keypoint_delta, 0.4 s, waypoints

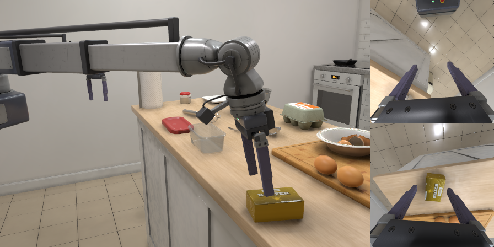R 135 268 559, 18 98 2, -11 0 99, 80. L -441 271 1529, 0 100 0, -90 0 43, 80. Camera 352, -1 26 96, 100 4 0

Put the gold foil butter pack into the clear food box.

R497500509497499499500499500 L500500500
